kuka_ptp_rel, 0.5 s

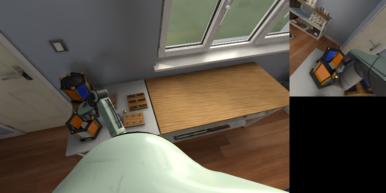R joints -21 14 105 33 -98 -51, 502 284 930, 0 0 -100, 14 99 0, 14, tips 19 32 150, 21 78 150, 9 53 84, -14 51 75. Torso joints 698. Base. Camera 101 -13 1667, 56 -10 -82, -18 -98 0

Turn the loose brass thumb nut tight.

GRIP(0.4)
SET_thumb({thumb_x -17.0, thumb_y 11.0, thumb_z -0.6})
SET_index({index_x 15.3, index_y -11.0, index_z -0.9})
